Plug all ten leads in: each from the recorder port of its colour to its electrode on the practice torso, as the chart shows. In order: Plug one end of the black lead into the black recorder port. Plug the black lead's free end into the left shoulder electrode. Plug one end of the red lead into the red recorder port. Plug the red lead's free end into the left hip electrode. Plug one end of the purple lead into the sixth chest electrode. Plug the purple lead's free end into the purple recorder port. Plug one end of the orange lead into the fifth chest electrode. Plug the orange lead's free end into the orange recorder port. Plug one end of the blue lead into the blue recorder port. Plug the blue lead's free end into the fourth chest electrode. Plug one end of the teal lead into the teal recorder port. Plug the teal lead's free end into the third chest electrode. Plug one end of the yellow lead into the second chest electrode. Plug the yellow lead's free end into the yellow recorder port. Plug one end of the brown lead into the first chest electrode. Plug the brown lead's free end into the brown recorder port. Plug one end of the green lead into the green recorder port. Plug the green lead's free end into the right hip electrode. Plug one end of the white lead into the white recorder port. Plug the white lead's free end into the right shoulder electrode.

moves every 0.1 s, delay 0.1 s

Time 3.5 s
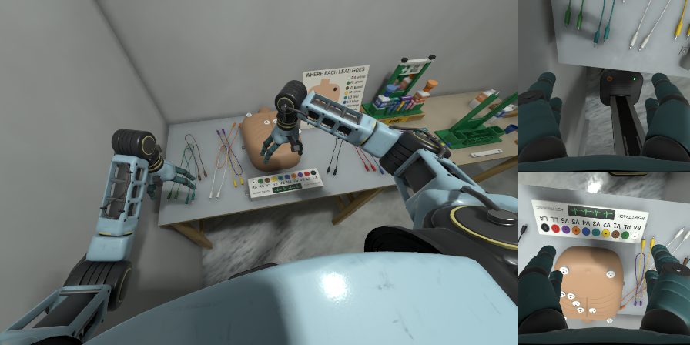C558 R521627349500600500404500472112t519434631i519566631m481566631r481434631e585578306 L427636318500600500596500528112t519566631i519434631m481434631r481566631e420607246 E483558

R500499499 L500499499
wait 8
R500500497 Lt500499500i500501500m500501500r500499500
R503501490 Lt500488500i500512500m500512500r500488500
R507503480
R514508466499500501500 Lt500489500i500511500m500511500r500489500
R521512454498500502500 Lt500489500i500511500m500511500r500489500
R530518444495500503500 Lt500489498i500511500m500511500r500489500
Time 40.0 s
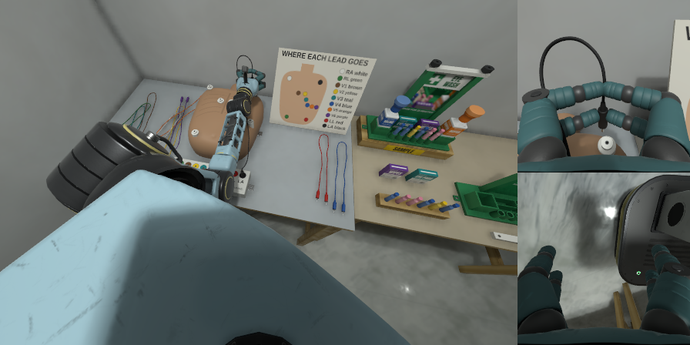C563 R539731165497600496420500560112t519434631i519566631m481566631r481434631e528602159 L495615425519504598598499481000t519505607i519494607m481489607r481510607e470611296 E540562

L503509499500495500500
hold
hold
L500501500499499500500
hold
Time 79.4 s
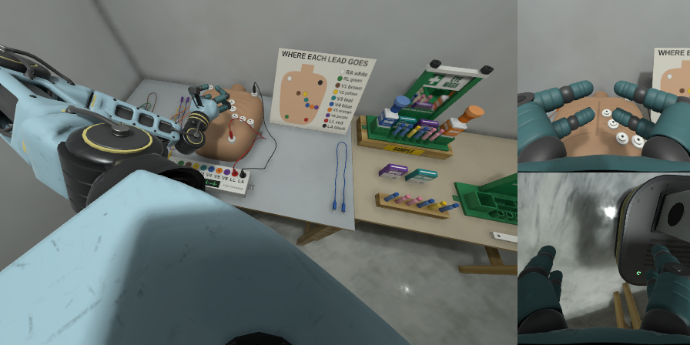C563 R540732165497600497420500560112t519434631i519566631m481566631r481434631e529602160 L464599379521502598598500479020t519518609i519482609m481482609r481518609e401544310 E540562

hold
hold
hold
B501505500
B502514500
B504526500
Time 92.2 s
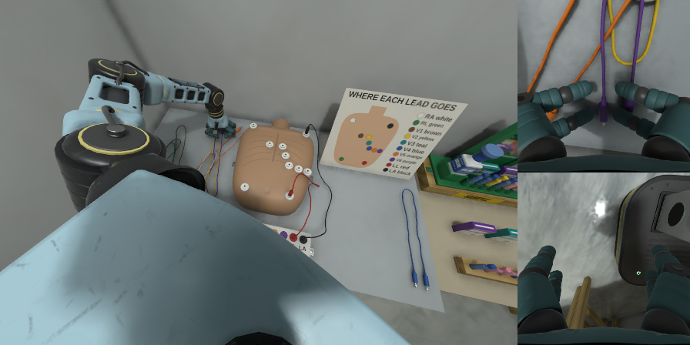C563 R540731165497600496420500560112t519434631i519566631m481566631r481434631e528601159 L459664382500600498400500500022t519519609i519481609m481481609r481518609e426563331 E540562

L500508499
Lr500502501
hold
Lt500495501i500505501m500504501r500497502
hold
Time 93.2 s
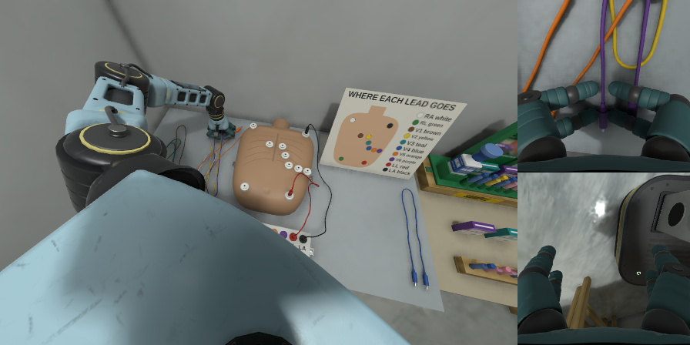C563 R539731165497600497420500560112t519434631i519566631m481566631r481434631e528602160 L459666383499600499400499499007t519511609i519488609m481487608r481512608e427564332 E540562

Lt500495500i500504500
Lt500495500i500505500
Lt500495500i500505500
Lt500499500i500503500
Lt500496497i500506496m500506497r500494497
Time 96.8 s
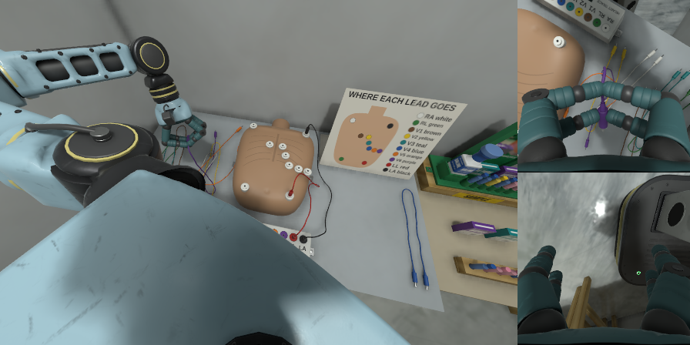C563 R540731165497600497420500560112t519434631i519566631m481566631r481434631e529602160 L452602322519589459406504466000t519505608i519494608m481489607r481510607e393537290 E540562

L496438468478477489500
L496440473479476489500
L497439477480475488500
L497436481480474486500
L497432484481472484500e503505458
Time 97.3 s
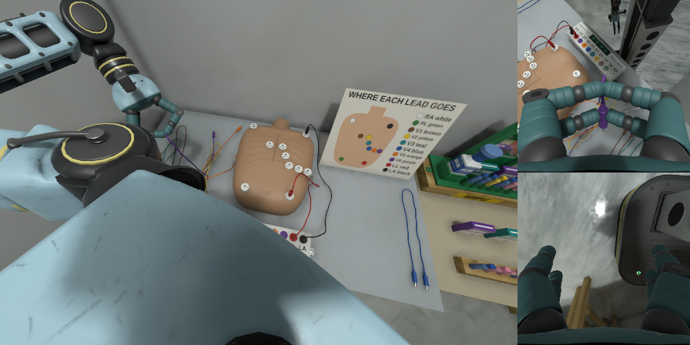C563 R540732165497600497420500560112t519434631i519566631m481566631r481434631e529602160 L450578310546572448423504437000t519504608i519494608m481489607r481510607e392535272 E540562

L497430488483471483500e499541465
L498431492485471482500e499572480
L497433498487472481500e500584495
L497435503490473481500e505587514
L497437509492474483500e508574529
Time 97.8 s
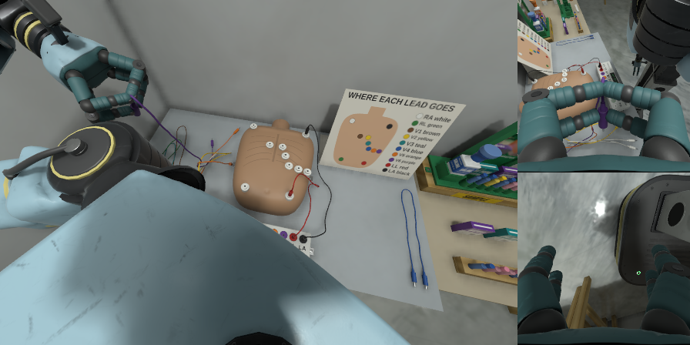C563 R540732165497600497420500560112t519434631i519566631m481566631r481434631e529602161 L450552308577550461453503412000t519504608i519494607m481489607r481510607e392550260 E540562

L498438514494475484500e507551534
L499439521495477486500e506532542
L499440527496478487500e504517546
L500443533496479488500e505510551
L500447538497480489500e503499544
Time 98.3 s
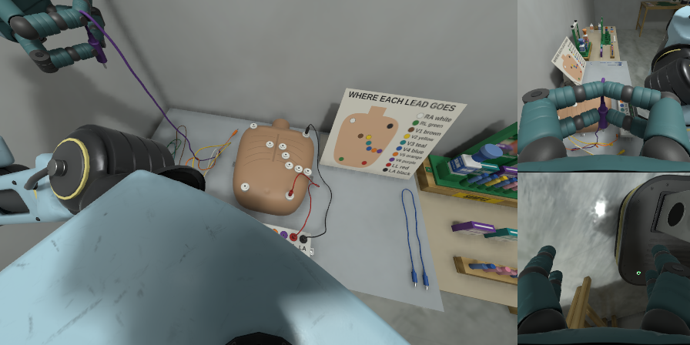C563 R540732165497600497420500560112t519434631i519566631m481566631r481434631e529602160 L449529315593534486484502401000t519504607i519494608m481489607r481510607e394569273 E540562

L500450544498479489500
L500451548499479489500
L500452554499479490500
L500454559500480491500
L500458564500483494500
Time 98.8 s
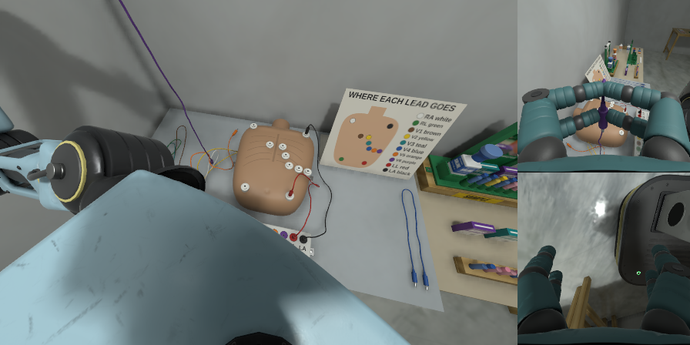C563 R540732165497600497420500560112t519434631i519566631m481566631r481434631e529602160 L449510333597522510511500401000t519504608i519494607m481489607r481510607e394564287 E540562

L501463568501487496500
L501469568501489498500
L501475566501491499500
L502481561500493499500
L502486555500494499500
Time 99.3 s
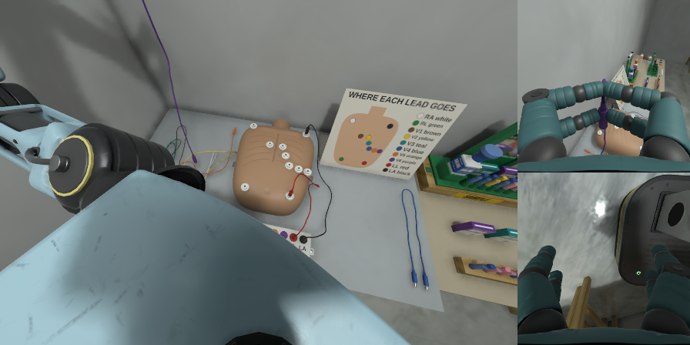C563 R540732165497600497420500560112t519434631i519566631m481566631r481434631e529602160 L448497358595518525525500403000t519504607i519494607m481489607r481510607e396552301 E540562

L502489550500495499500
L501491546
L501491543501497500500
L501492540
L502493535
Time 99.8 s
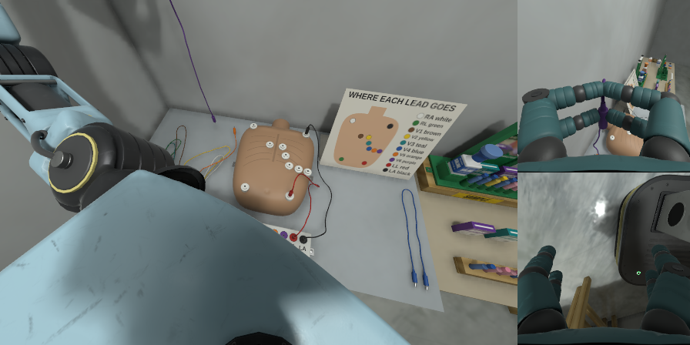C563 R540732165497600497420500560112t519434631i519566631m481566631r481434631e529602160 L448493377594518529529500404000t519504607i519494607m481489607r481510607e404544314 E540562

L502495528
L502496521
L502497514
hold
L502498503500499500500
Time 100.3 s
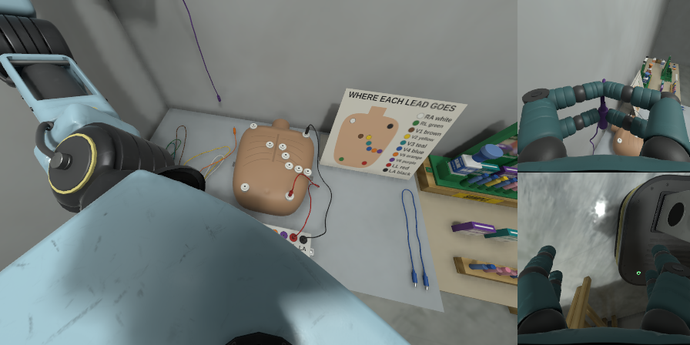C563 R540732165497600496420500560112t519434631i519566631m481566631r481434631e529602160 L448492386594518530530500405000t519504607i519494607m481489607r481510607e411540321 E540562

hold
L501499500
hold
hold
hold
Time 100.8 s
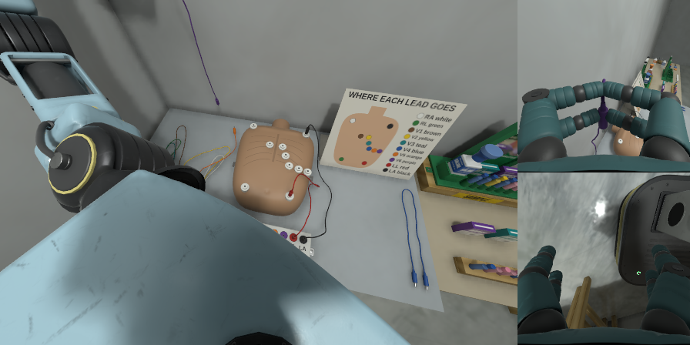C563 R540732165497600496420500560112t519434631i519566631m481566631r481434631e529602160 L448492387594518530531500405000t519504607i519494607m481489607r481510607e412539322 E540562

hold
hold
hold
hold
hold
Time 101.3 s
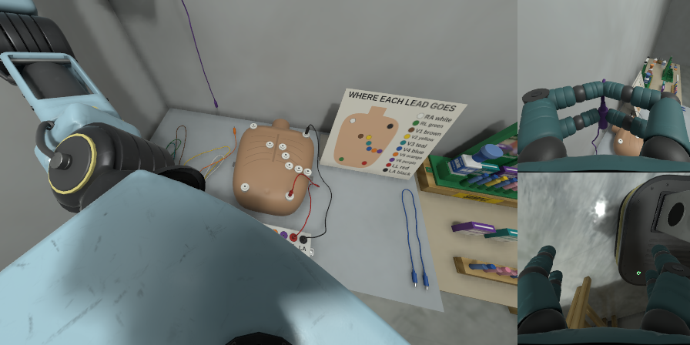C563 R540732165497600496420500560112t519434631i519566631m481566631r481434631e529602160 L448492387594518530531500405000t519504607i519494607m481489607r481510607e412539322 E540562

hold
hold
hold
hold
hold
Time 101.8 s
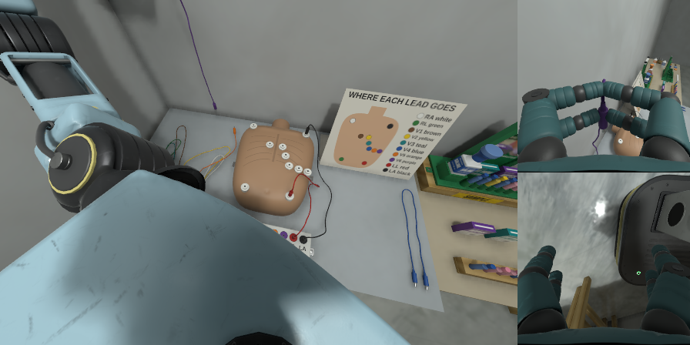C563 R540732165497600496420500560112t519434631i519566631m481566631r481434631e529602160 L448492387594518530531500405000t519504607i519494607m481489607r481510607e412539322 E540562

hold
hold
hold
hold
hold
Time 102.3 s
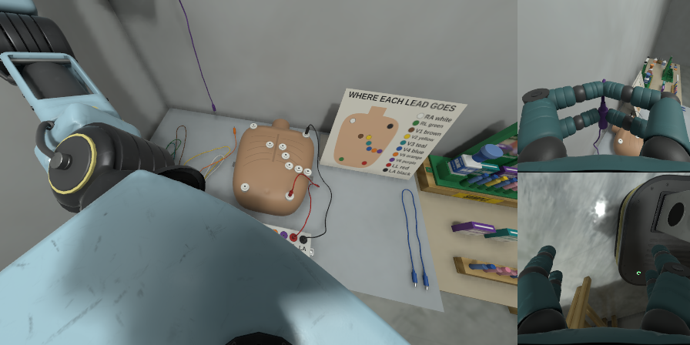C563 R540732165497600496420500560112t519434631i519566631m481566631r481434631e529602160 L448492387594518530531500405000t519504607i519494607m481489607r481510607e412539322 E540562

hold
hold
hold
hold
hold
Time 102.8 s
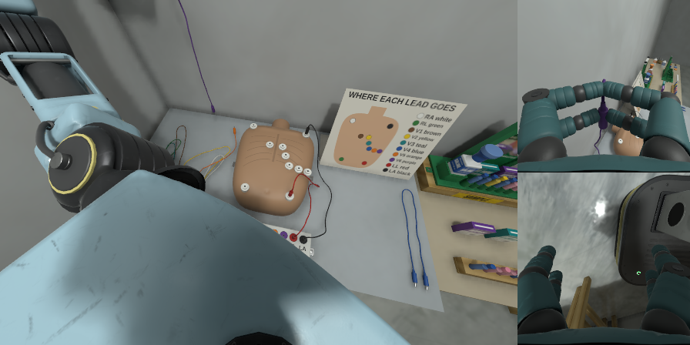C563 R540732165497600496420500560112t519434631i519566631m481566631r481434631e529602160 L448492387594518530531500405000t519504607i519494607m481489607r481510607e412539322 E540562

hold
hold
hold
hold
hold
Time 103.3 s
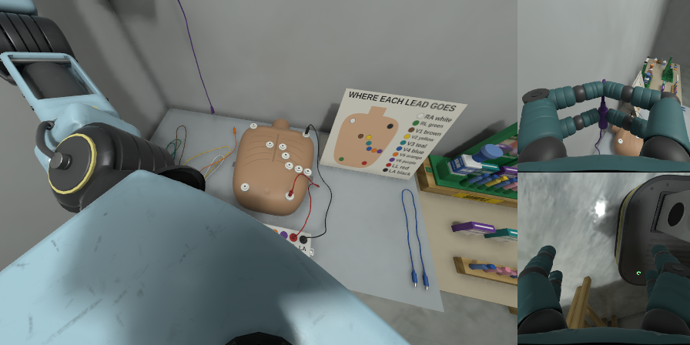C563 R540732165497600496420500560112t519434631i519566631m481566631r481434631e529602160 L448492387594518530531500405000t519504607i519494607m481489607r481510607e412539322 E540562

hold
hold
hold
hold
hold
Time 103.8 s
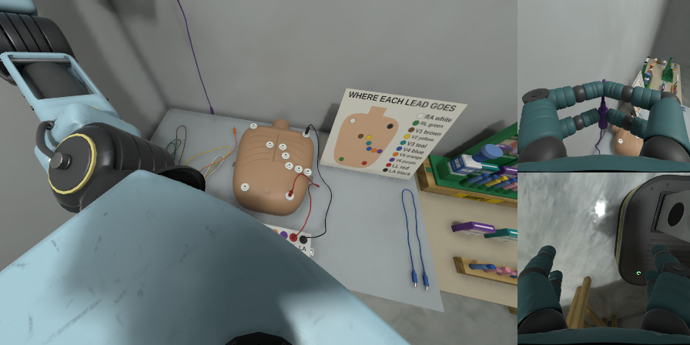C563 R540732165497600496420500560112t519434631i519566631m481566631r481434631e529602160 L448492387594518530531500405000t519504607i519494607m481489607r481510607e412539322 E540562

hold
hold
hold
hold
hold
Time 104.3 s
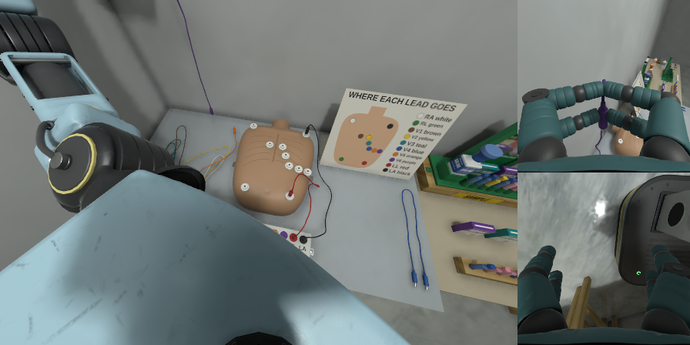C563 R540732165497600496420500560112t519434631i519566631m481566631r481434631e529602160 L448492387594518530531500405000t519504607i519494607m481489607r481510607e412539322 E540562

hold
hold
hold
hold
hold
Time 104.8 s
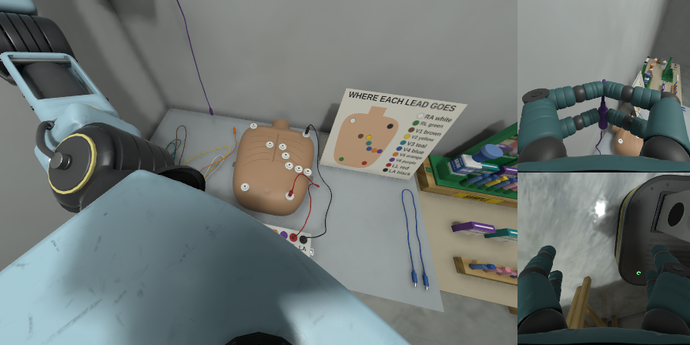C563 R540732165497600496420500560112t519434631i519566631m481566631r481434631e529602160 L448492387594518530531500405000t519504607i519494607m481489607r481510607e412539322 E540562

hold
hold
hold
hold
hold
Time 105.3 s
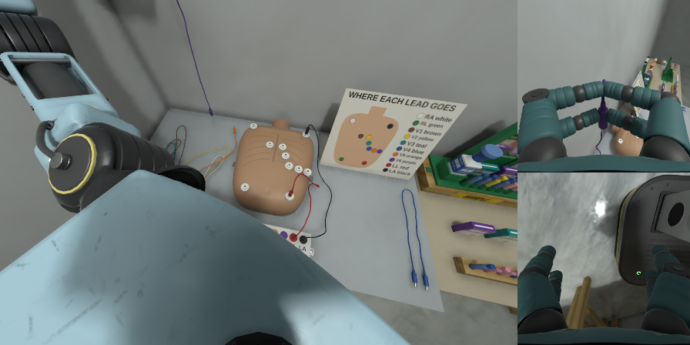C563 R540732165497600496420500560112t519434631i519566631m481566631r481434631e529602160 L448492387594518530531500405000t519504607i519494607m481489607r481510607e412539322 E540562

L500507498
L499518497
L497534495500499500500
L494549494500498499500
Re499500500 L494563492500493499500e459527442
L497573492500489498500
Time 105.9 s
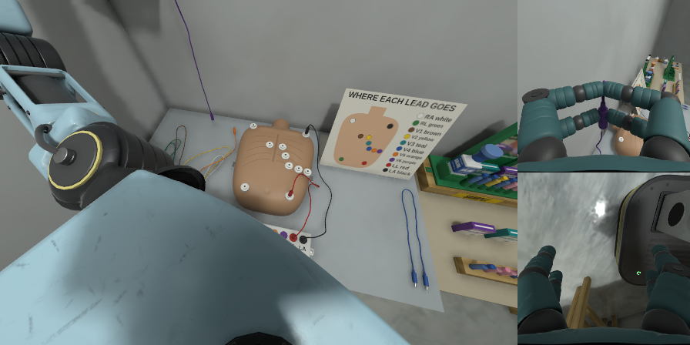C563 R540732165497600496420500560112t519434631i519566631m481566631r481434631e529602160 L447500386593518531532500405000t519504607i519494607m481489607r481510607e405544315 E540562

L507578494501484497500
L519581498501480496500
L533579502502478495500
L543576506503477495500
L551571509504477495500
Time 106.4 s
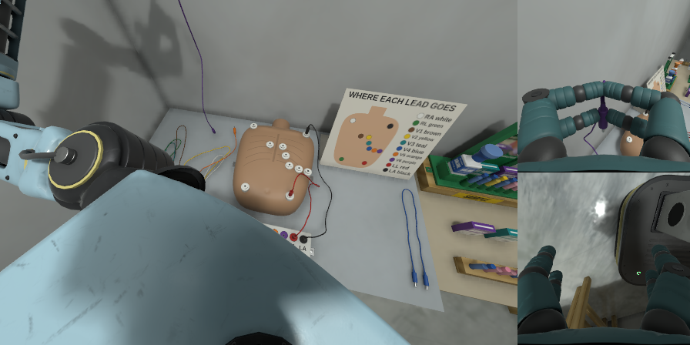C563 R540732165497600497420500560112t519434631i519566631m481566631r481434631e529602160 L450528386585513551551500414000t519504607i519494607m481489607r481510607e393554291 E540562

L555567511504478495500
L555559511504480496500
L553552510504482496500
L551547508504484497500
L551545505504484497500
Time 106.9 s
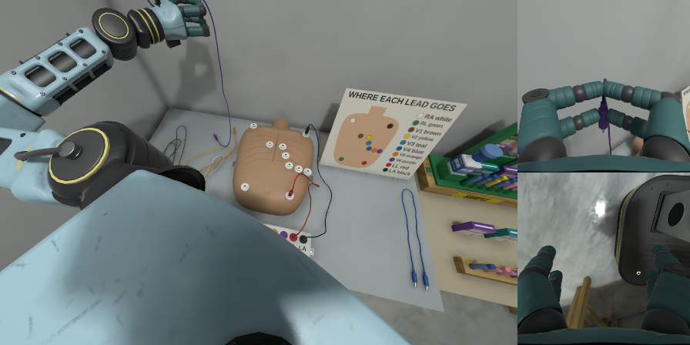C563 R540732165497600497420500560112t519434631i519566631m481566631r481434631e529602160 L469553391568506573573500432000t519505608i519494608m481489607r481510607e392553286 E540562

L554547502503483498500
L558552498502480499500
L561555491501478500500
L562555483500477500500
L562551473499477501500
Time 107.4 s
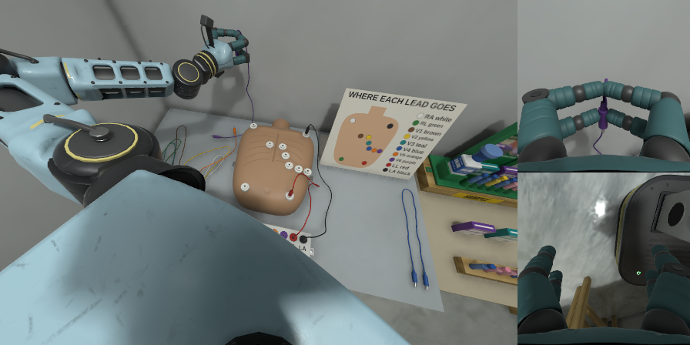C563 R540732165497600497420500560112t519434631i519566631m481566631r481434631e529602160 L489570393550499586586500450000t519505608i519494608m481489607r481510607e400544308 E540562

L560547465498478501500
L558542456498479502500e582545555
L556537449498480502500
L554531441498482502500e588553528
L551527436498483501500e583563510
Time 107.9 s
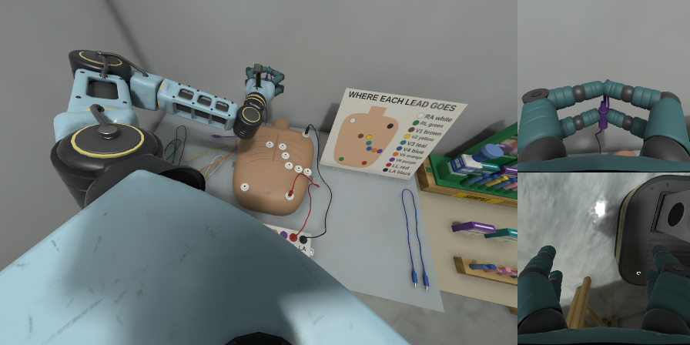C563 R540731165497600496420500560112t519434631i519566631m481566631r481434631e528602160 L510588381524501597597500476000t519505608i519494608m481489607r481510607e426560332 E540562

L543522438498486500500e571566494
L535518442498488500500e560562483
L530516446499490500500e549561472
L528516447499491500500e542565457
L530520443500491500500e541571440
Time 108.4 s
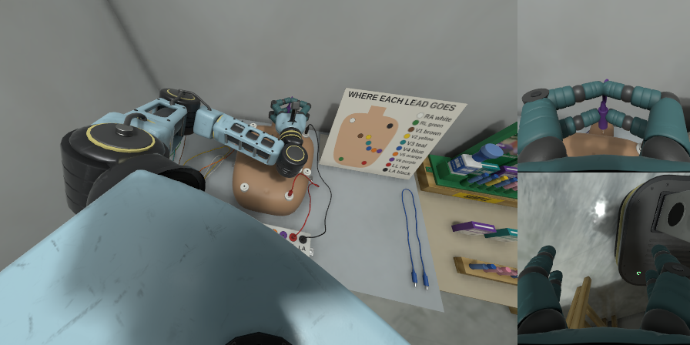C563 R539732165497600496420500560112t519434631i519566631m481566631r481434631e528602160 L526597359507503600600501493000t519505608i519494608m481489607r481510607e453583332 E540562

L532525437500491500500e542568427
L532531435500493500500e541557423
L531535437501495500500e536543424
L526536448e525531432
L519535462e515522442
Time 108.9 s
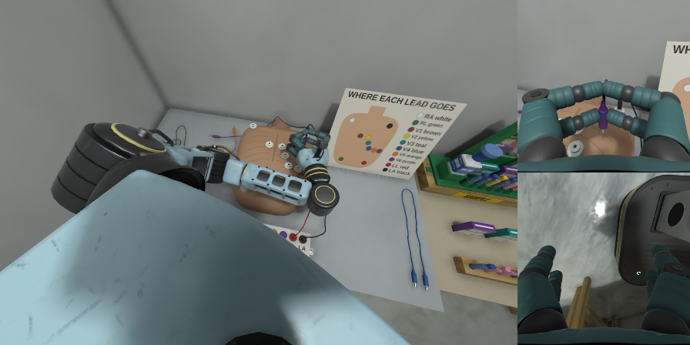C563 R539732165497600497420500560112t519434631i519566631m481566631r481434631e528602160 L538607336496504600600501504000t519505608i519494608m481489607r481510607e468607307 E540562

L511530476500500500500e506514457
L505523487e501509471
L502514494
L500508498
hold
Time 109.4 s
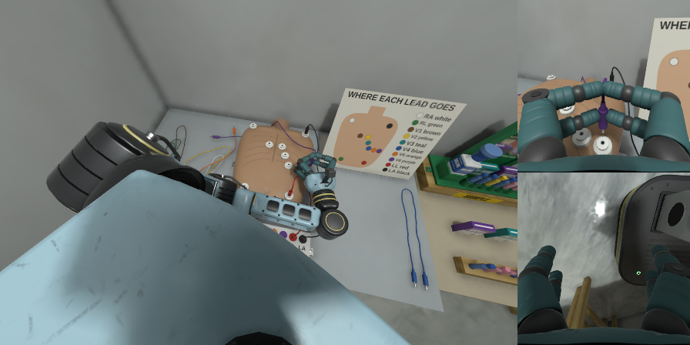C563 R539732165497600497420500560112t519434631i519566631m481566631r481434631e528602160 L543617326494503600600501506000t519505608i519494608m481489607r481510607e472613290 E540562

hold
hold
hold
hold
hold
L499500501
